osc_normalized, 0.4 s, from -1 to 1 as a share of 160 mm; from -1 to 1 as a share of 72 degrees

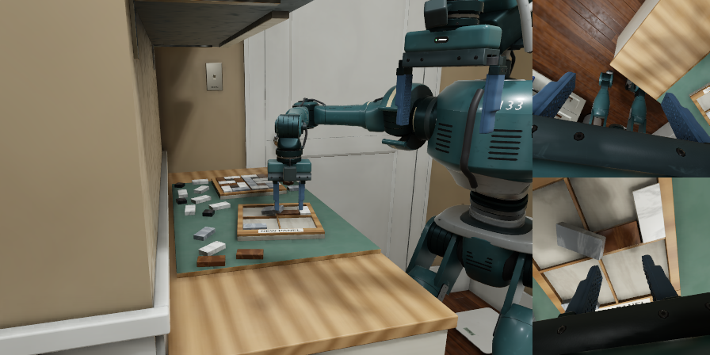R 351 -354 65, 0 0 -100, -77 64 0, 52. L 480 96 335, 0 0 -100, 0 -100 0, 110. Base. Camera 1024 362 398, -62 -74 -25, -77 64 -1

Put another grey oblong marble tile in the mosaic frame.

[0.019, -0.108, 0.033, 0.031, 0.052, -0.099, -0.36, 0.000, 0.000, 0.000, 0.000, 0.000, 0.000, -1.00, 0.000, 0.000, 0.000]
